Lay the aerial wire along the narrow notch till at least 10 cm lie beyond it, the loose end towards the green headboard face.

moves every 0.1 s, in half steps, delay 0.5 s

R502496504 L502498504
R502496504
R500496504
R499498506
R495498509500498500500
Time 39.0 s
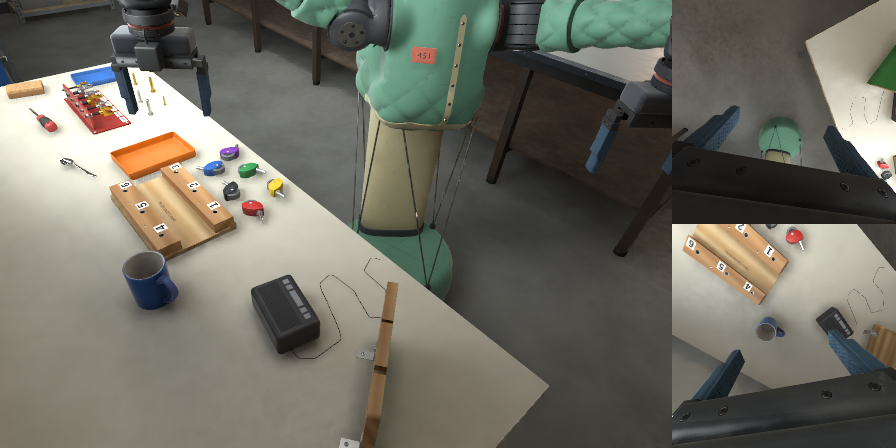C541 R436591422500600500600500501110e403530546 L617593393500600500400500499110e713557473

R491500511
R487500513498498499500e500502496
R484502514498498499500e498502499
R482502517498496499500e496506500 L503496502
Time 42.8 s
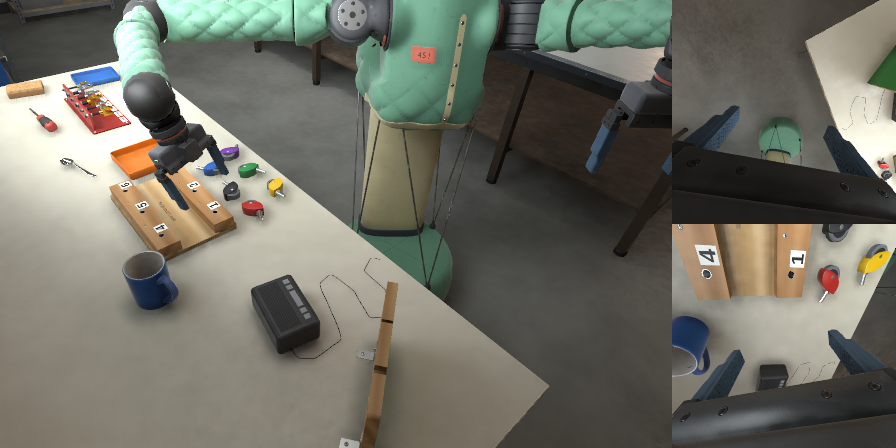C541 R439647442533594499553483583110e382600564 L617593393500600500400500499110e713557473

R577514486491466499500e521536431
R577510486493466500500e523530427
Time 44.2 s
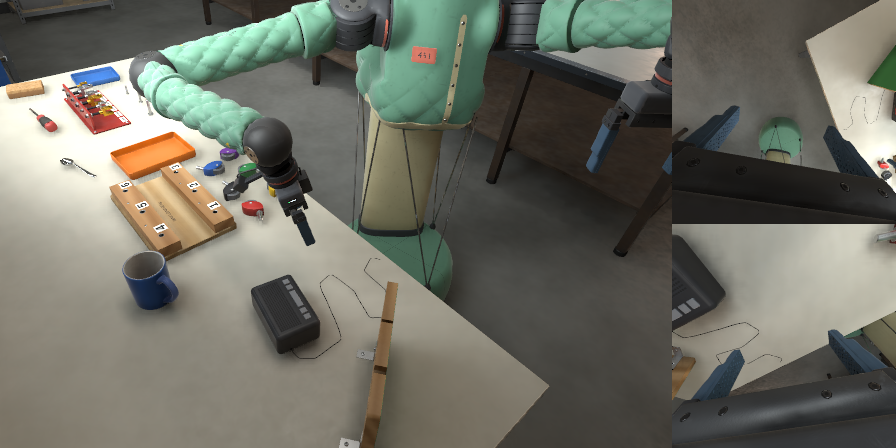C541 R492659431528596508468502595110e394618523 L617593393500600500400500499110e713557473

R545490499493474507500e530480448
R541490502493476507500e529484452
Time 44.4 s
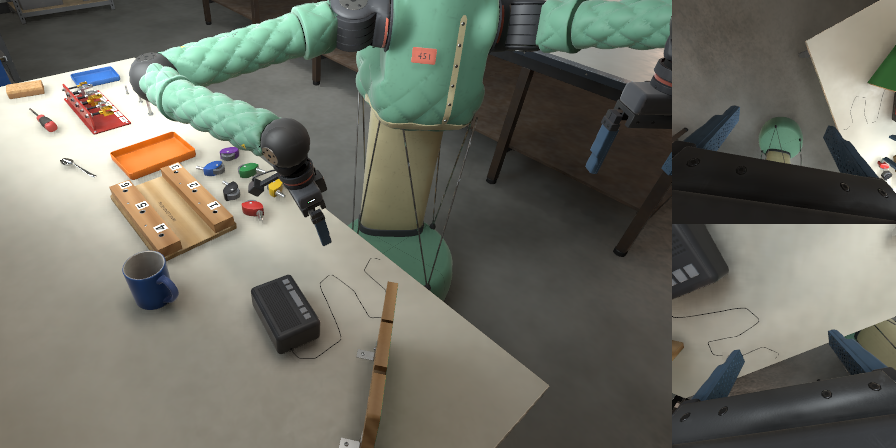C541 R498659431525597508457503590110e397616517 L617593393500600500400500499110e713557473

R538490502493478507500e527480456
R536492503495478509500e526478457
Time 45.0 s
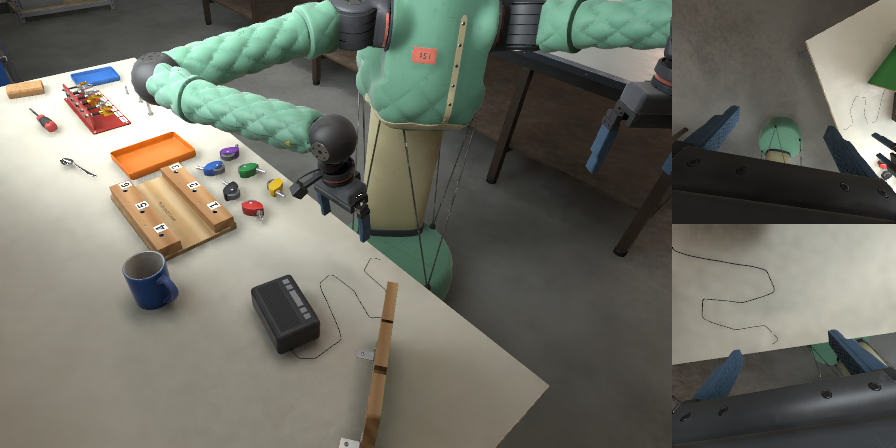C541 R513657430515599506432506573110e404610503 L617593393500600500400500499110e713557473

R520490503496486507500e522484471
R517492503496488507500e521484473
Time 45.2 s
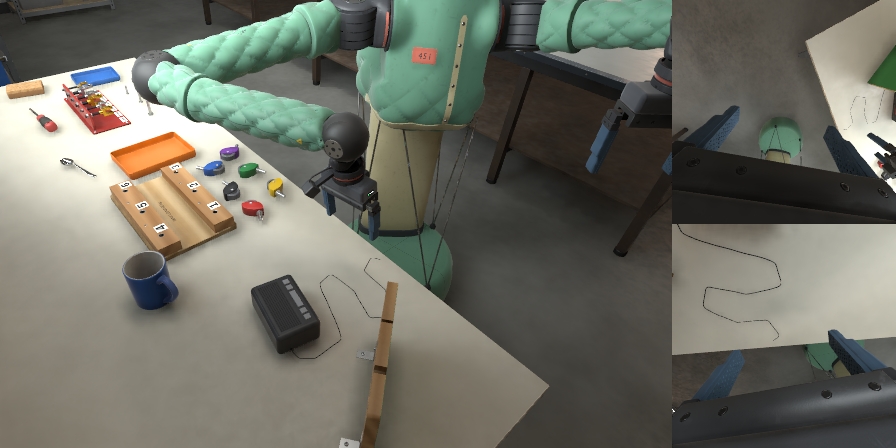C541 R516657430512599505426505567110e406607499 L617593393500600500400500499110e713557473

R517492503497488505500e520484475
R514494504498490503500e517494480
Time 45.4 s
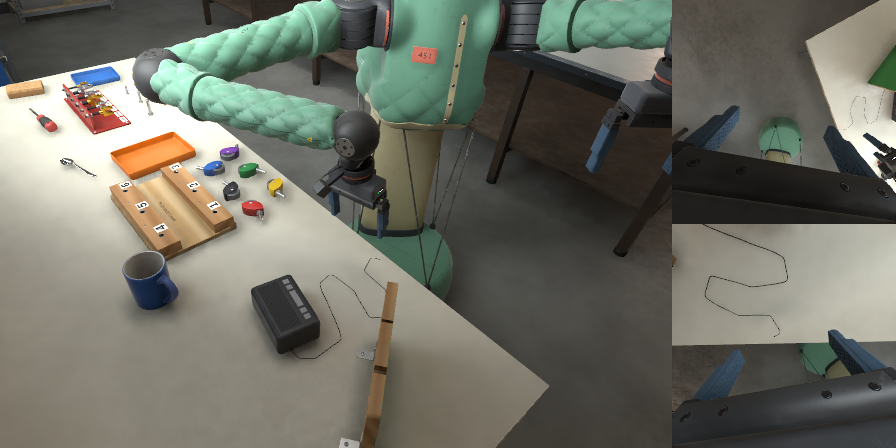C541 R519656430509600504421505562110e408605496 L617593393500600500400500499110e713557473

R511492502498492503500e516492482
R508496502498492503500e515494483
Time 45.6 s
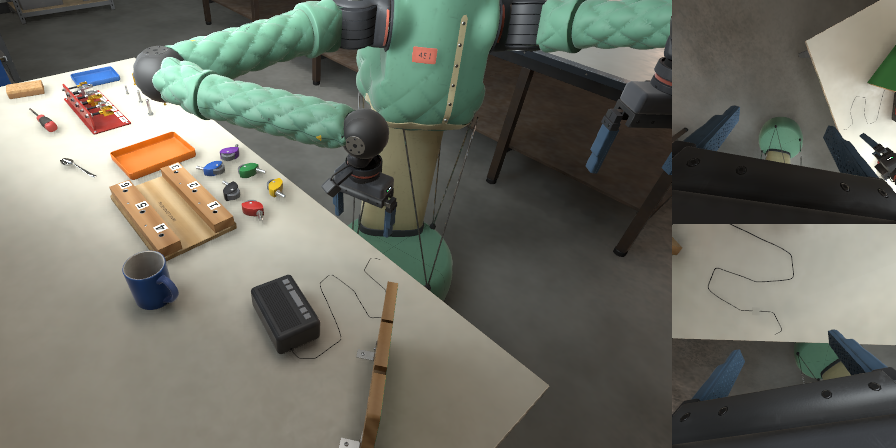C541 R522656430506600503418504557110e410603493 L617593393500600500400500499110e713557473

R508498502498494503500e515500483
R506494501e510496487
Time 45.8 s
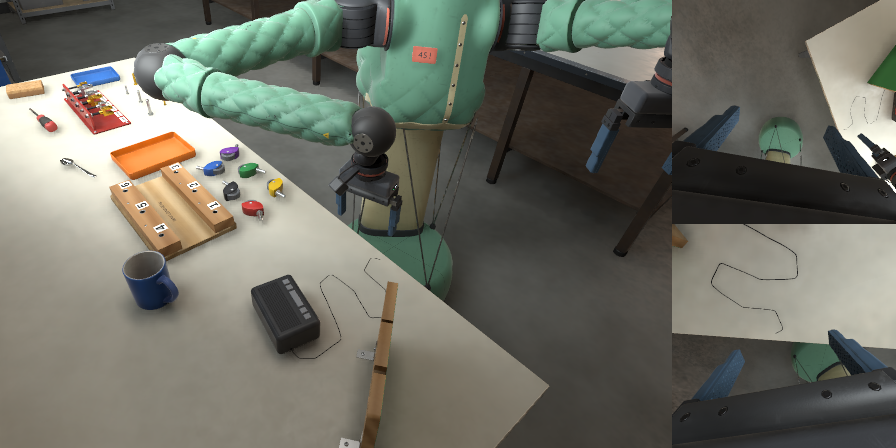C541 R523655430504600502415502553110e412600491 L617593393500600500400500499110e713557473

R503496502499498502500e508500491
hold
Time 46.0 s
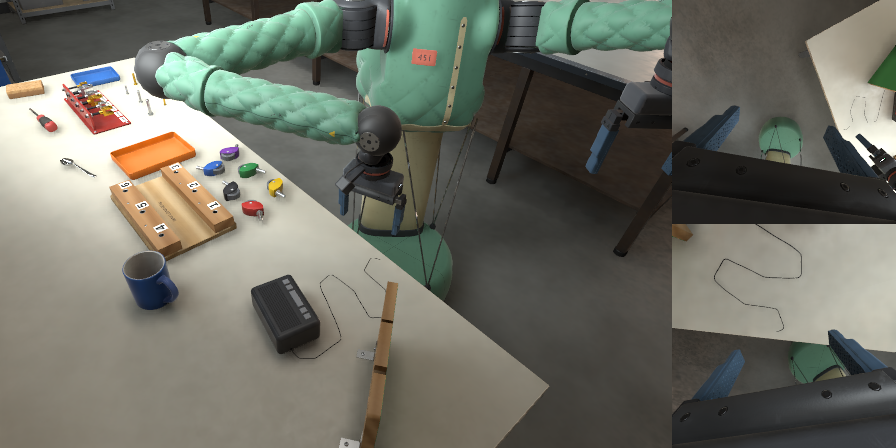C541 R525655430502600501413501549110e413599490 L617593393500600500400500499110e713557473

hold
hold
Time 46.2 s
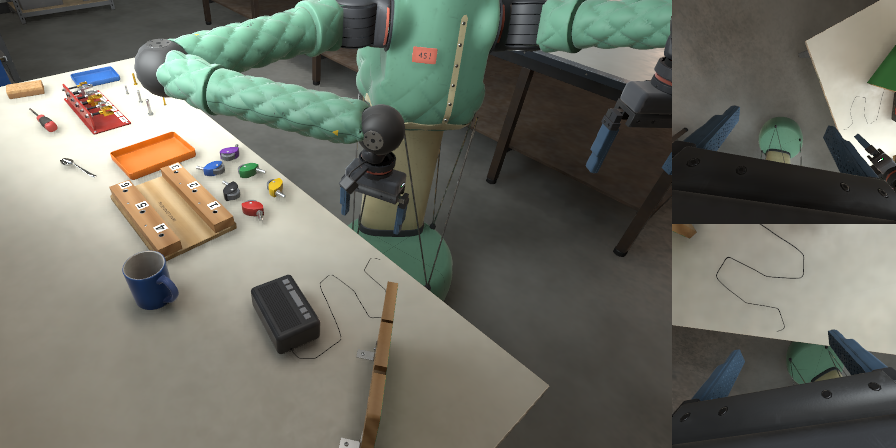C541 R526655430501600501412501547110e414598489 L617593393500600500400500499110e713557473

hold
hold
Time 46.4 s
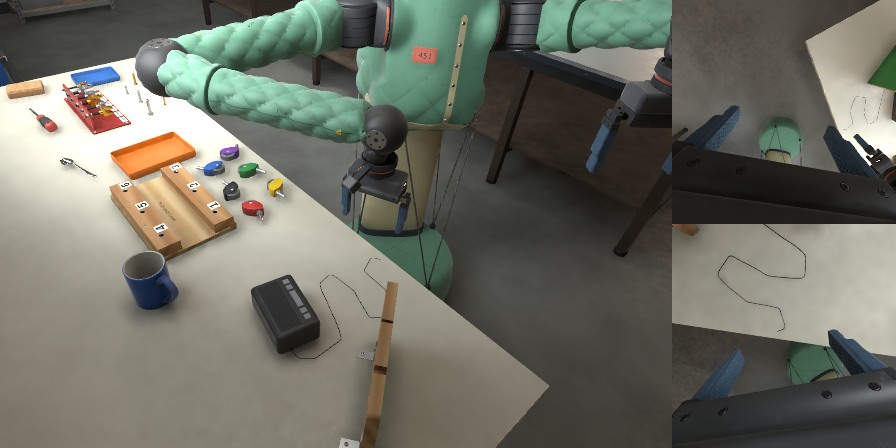C541 R526655430500600500411500546110e414597488 L617593393500600500400500499110e713557473

hold
R502494504
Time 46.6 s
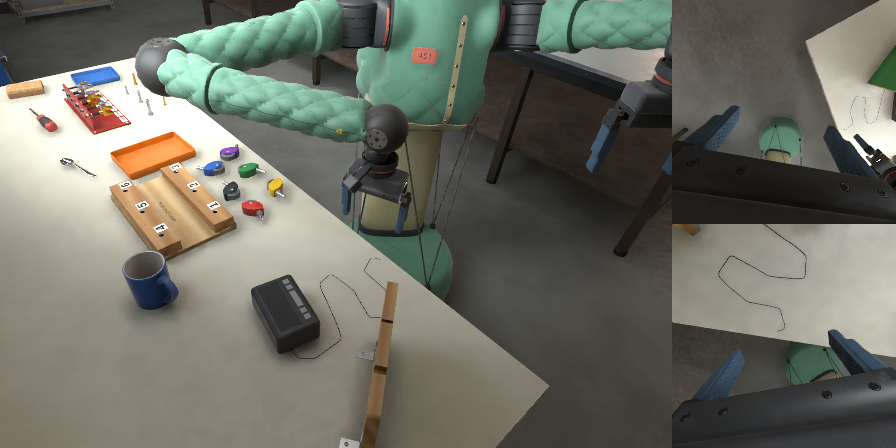C541 R526654430500600500411500545110e414597488 L617593393500600500400500499110e713557473

R504494505
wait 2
R502496501
hold
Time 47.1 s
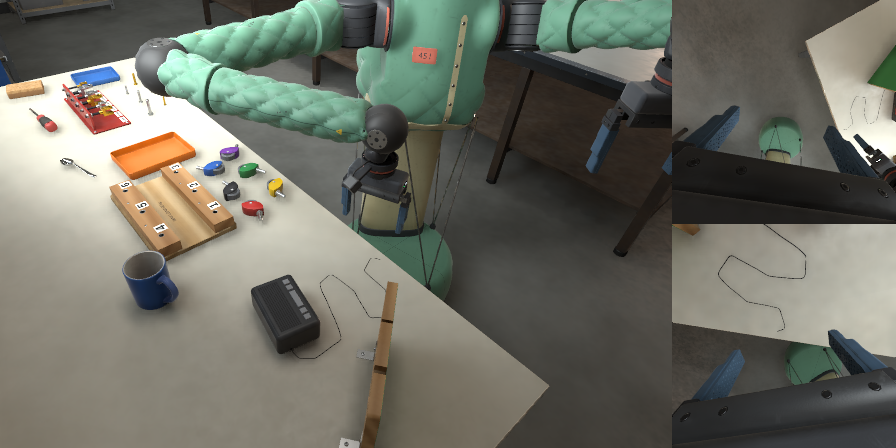C541 R526654430500600500411500545110e414597488 L617593393500600500400500499110e713557473

R501502503500500500490
R501512503
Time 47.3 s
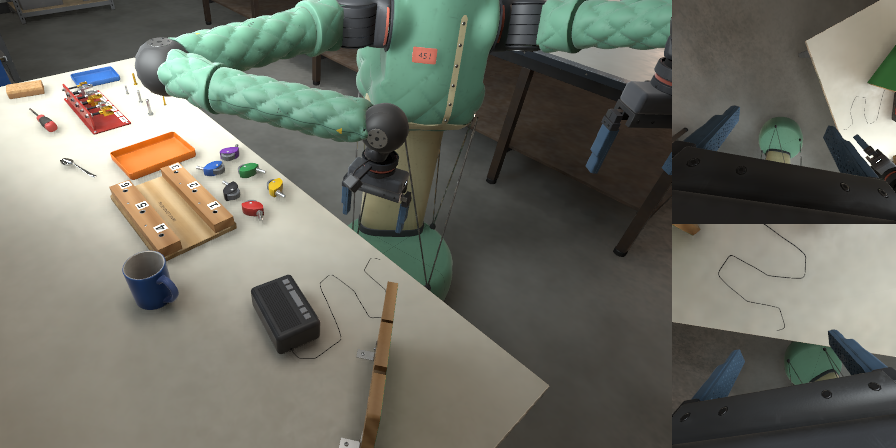C541 R526654430500600500411500545110e414597488 L617593393500600500400500499110e713557473

R501526503500500500468
R502540501
R503552502500500500477
R503556502
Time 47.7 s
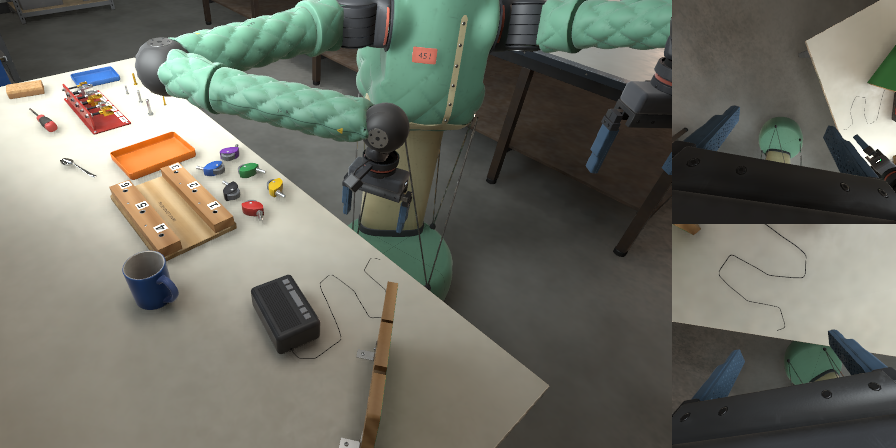C541 R526654430500600500411500545110e414597488 L617593393500600500400500499110e713557473

R501552503500500500477e506526494
R501554503e506526494
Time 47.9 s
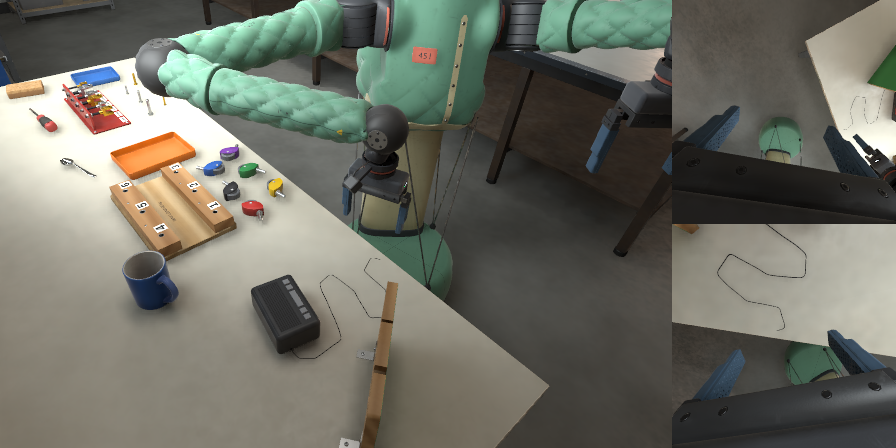C541 R526655430500600500411500545100e414597488 L617593393500600500400500499110e713557473

R502548501498500499488e510522492
R502536501
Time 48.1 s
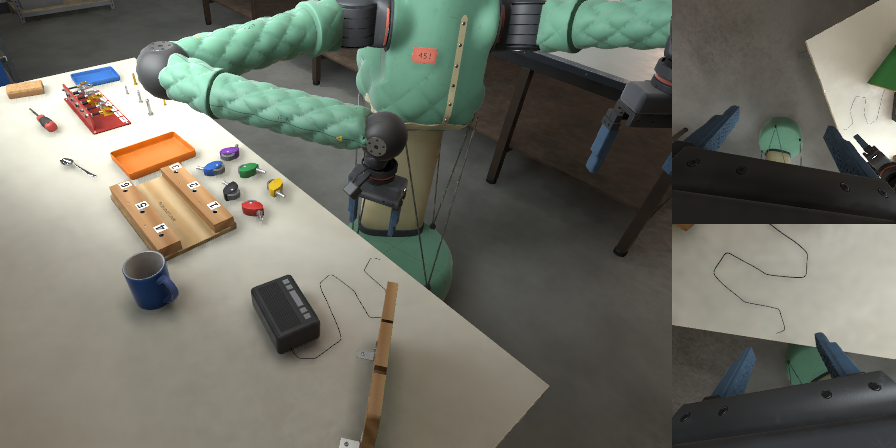C541 R526660430500600500411500545078e414599488 L617593393500600500400500499110e713557473

R501520503
R501508503
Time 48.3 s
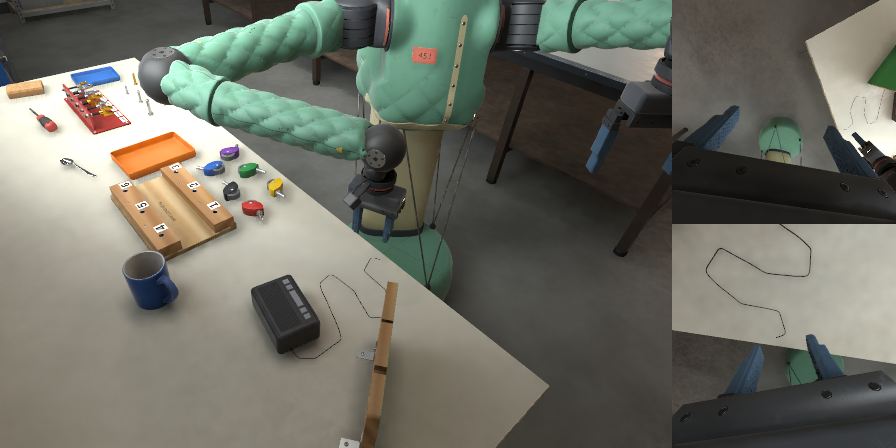C541 R527666430500600500411500545056e415602488 L617593393500600500400500499110e713557473

hold
hold
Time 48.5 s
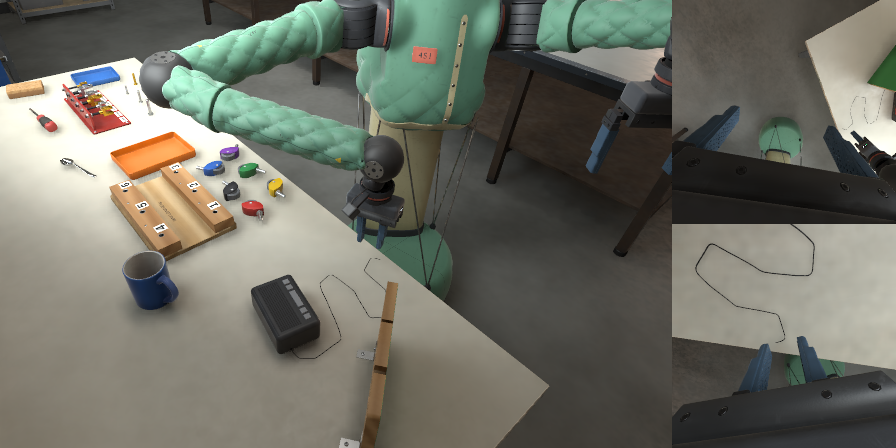C541 R527672430500600501411500545035e415604488 L617593393500600500400500499110e713557473

hold
R502500501
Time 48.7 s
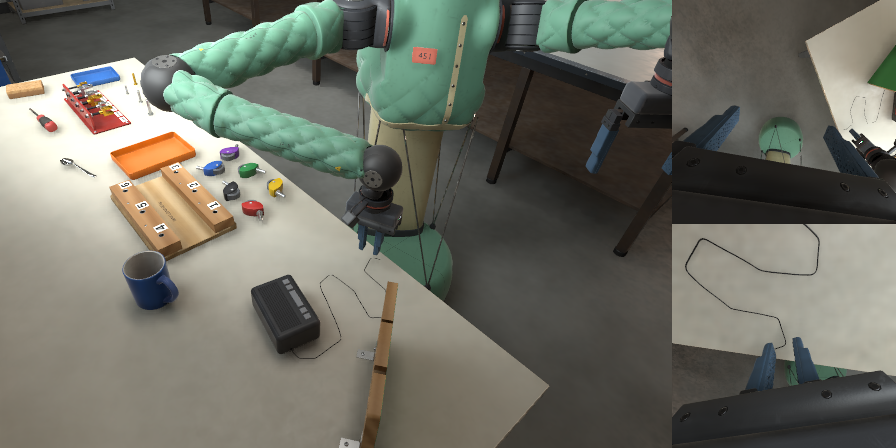C541 R527676430500600500411500545024e415606488 L617593393500600500400500499110e713557473

R502504504500498500500
R502508504
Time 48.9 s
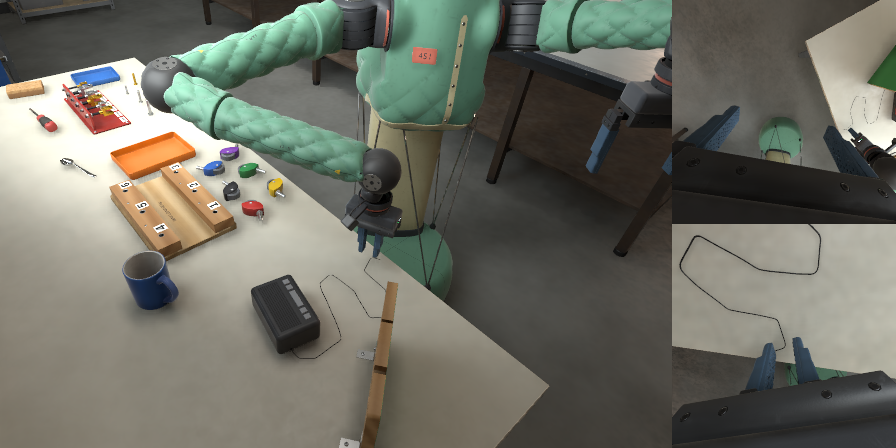C541 R527678430500600500411500545024e415607488 L617593393500600500400500499110e713557473

R502508504500498500500
R503508502500498500500
R502508504500496500500
R502508504
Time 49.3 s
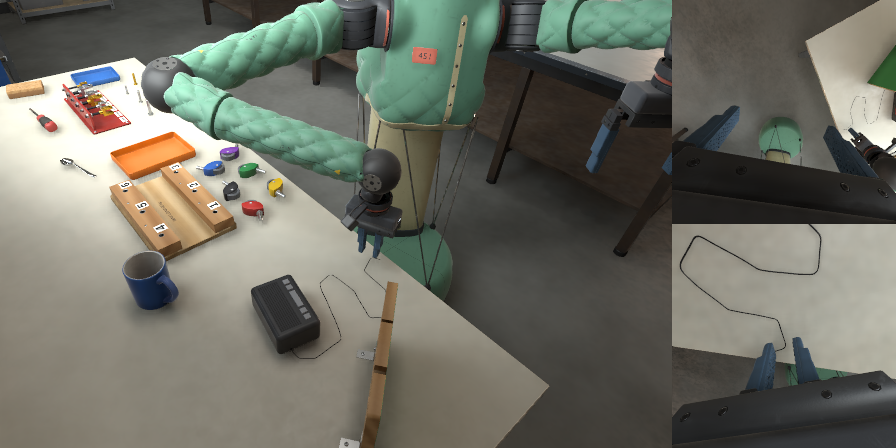C541 R527678430500600500411500545024e415607488 L617593393500600500400500499110e713557473

R502506504500498500500
R503506502500498500500
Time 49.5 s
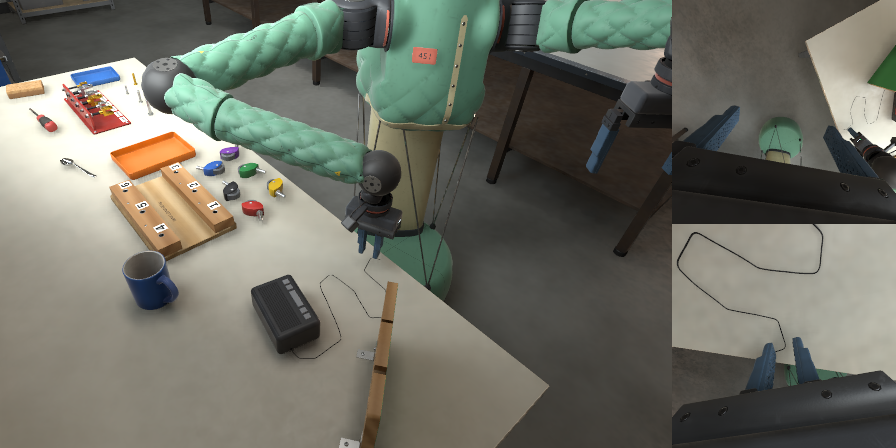C541 R527679430500600500410500544024e415607488 L617593393500600500400500499110e713557473

R503508502
R502508504
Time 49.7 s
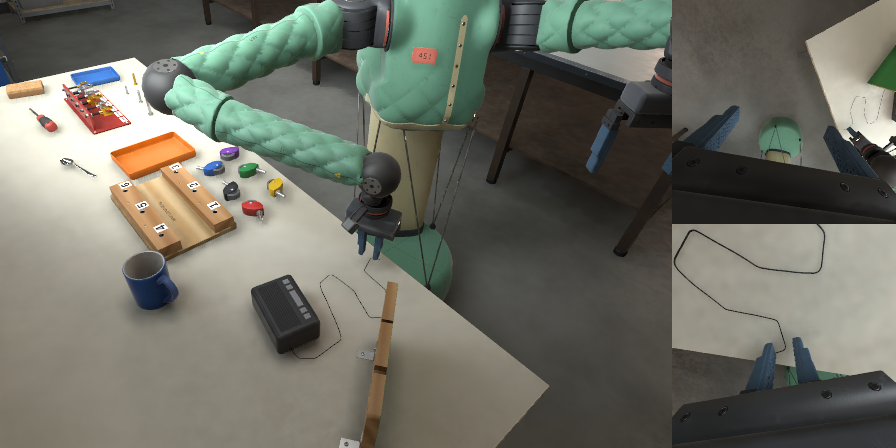C541 R527680430500600500410500544024e415608488 L617593393500600500400500499110e713557473

R501508503
R501506503
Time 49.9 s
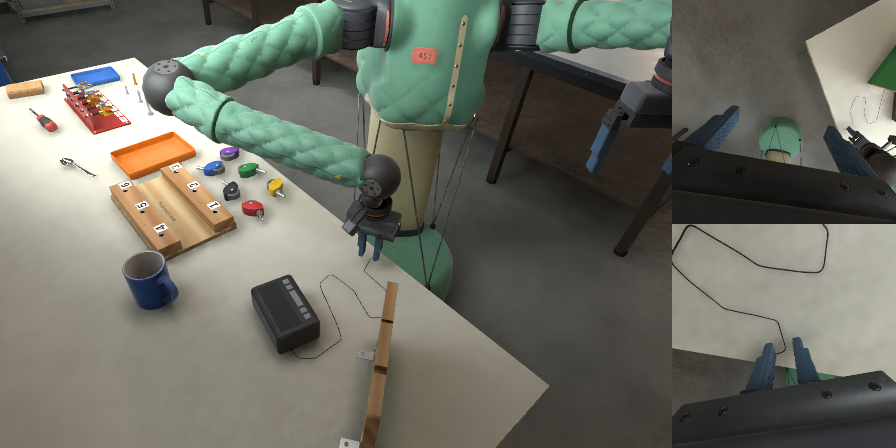C541 R527681431501600500409500542024e415608488 L617593393500600500400500499110e713557473

R502506501
R502508501
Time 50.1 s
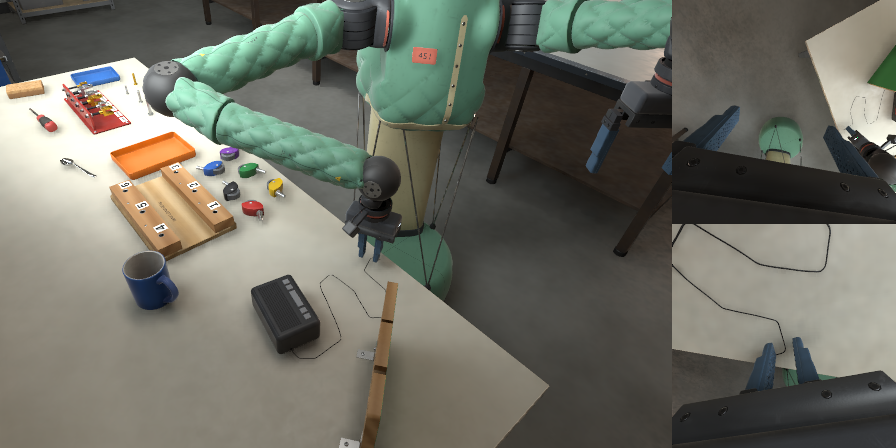C541 R527682431501600500409500542024e415609488 L617593393500600500400500499110e713557473

R502508501
R502508504
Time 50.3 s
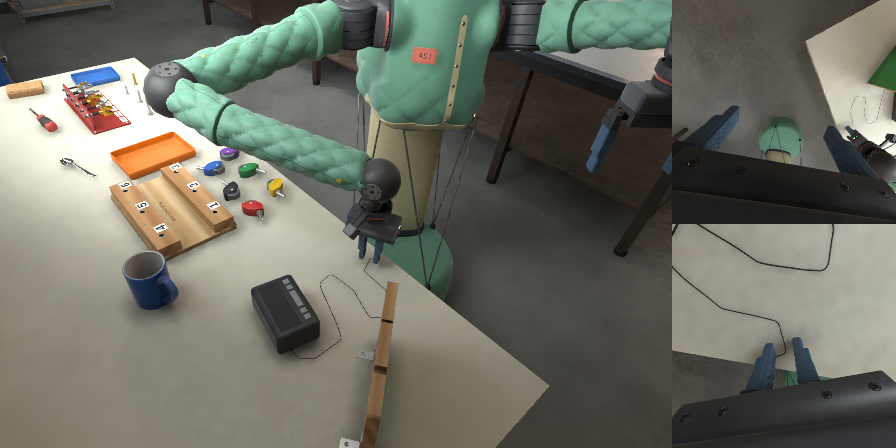C541 R527684431501600500409500542024e416609488 L617593393500600500400500499110e713557473

R501496503
hold
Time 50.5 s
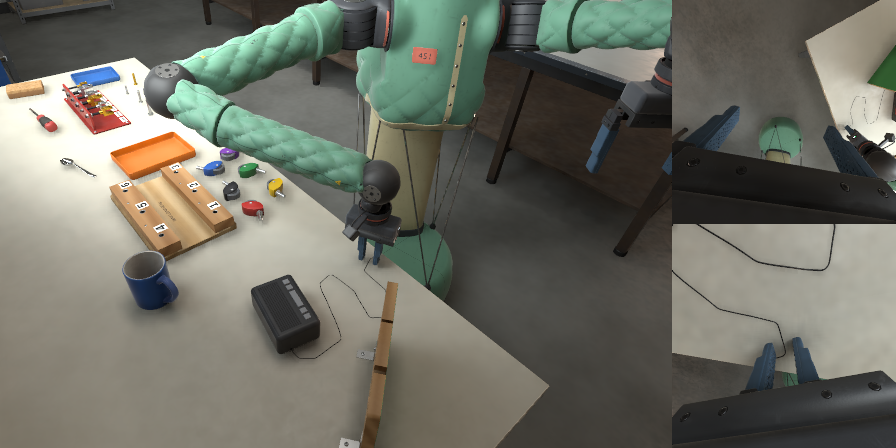C541 R527685431501600500409500542024e416610488 L617593393500600500400500499110e713557473

hold
hold
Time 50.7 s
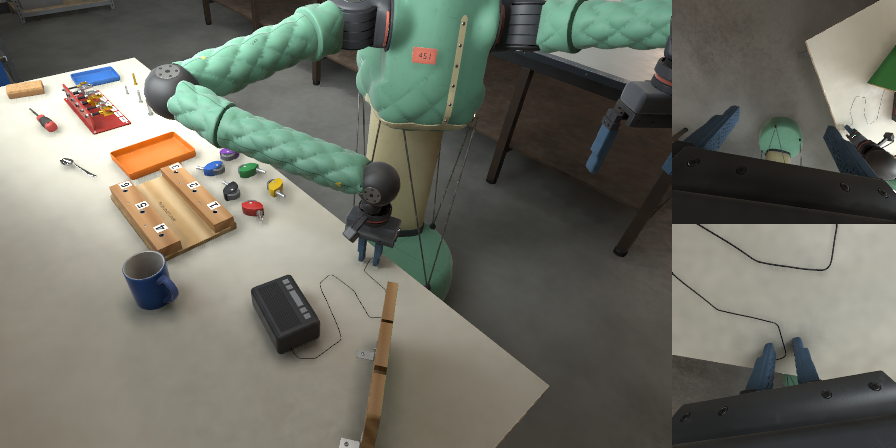C541 R527686431501600500409500542024e416611488 L617593393500600500400500499110e713557473

hold
hold
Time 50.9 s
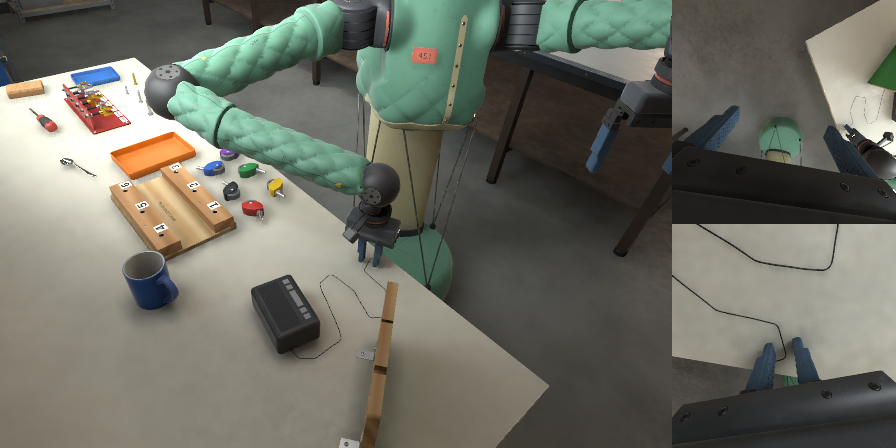C541 R527686431500600500409500542024e416611487 L617593393500600500400500499110e713557473

R503498502500500500492
R503500502500500500476
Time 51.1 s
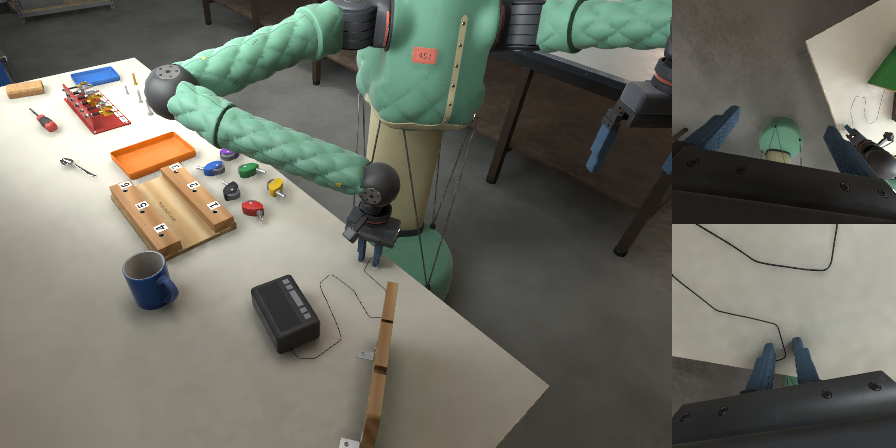C541 R527686431500600500409500542024e416611488 L617593393500600500400500499110e713557473

hold
hold
R501490503
